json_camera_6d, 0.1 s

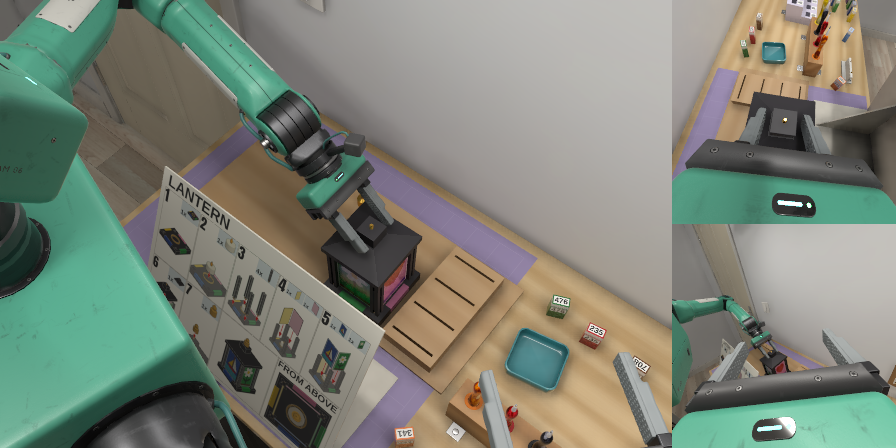R 193 134 572, -11 -79 60, 99 -13 1, 110. L 56 11 1004, 59 74 32, -64 67 -38, 53. Camera 1035, -5 -54 -84
{"right": {"position": [0.193, 0.134, 0.572], "rotation": [-0.066, -0.596, -0.800, 0.992, -0.128, 0.014], "gripper": 0.110}, "left": {"position": [0.056, 0.011, 1.004], "rotation": [0.497, -0.025, -0.867, -0.637, 0.668, -0.384], "gripper": 0.053}}

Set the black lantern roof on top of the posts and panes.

{"right": {"position": [0.193, 0.134, 0.572], "rotation": [-0.067, -0.596, -0.800, 0.992, -0.129, 0.013], "gripper": 0.110}, "left": {"position": [0.056, 0.011, 1.004], "rotation": [0.493, -0.031, -0.869, -0.637, 0.668, -0.385], "gripper": 0.052}}
